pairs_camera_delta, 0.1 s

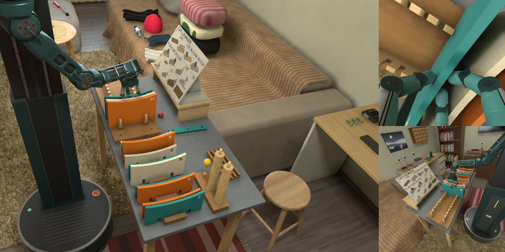R -322 -157 1768, -12 72 68, 39 66 -64, 22, tips 0 -21 152, 16 9 152, -16 9 152. Base. Camera 2014, 11 -74 -66

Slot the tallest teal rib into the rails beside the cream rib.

position x=+0 y=+1 z=+0 rotation rx=-0.1 ry=+0.0 rz=+0.1 grip=+9 thumb thumb_x=+0 thumb_y=+0 thumb_z=+0 index index_x=+6 index_y=+3 index_z=+2 middle middle_x=-4 middle_y=+2 middle_z=+1 | base forward=+0 left=+0 turn_left=+0.0
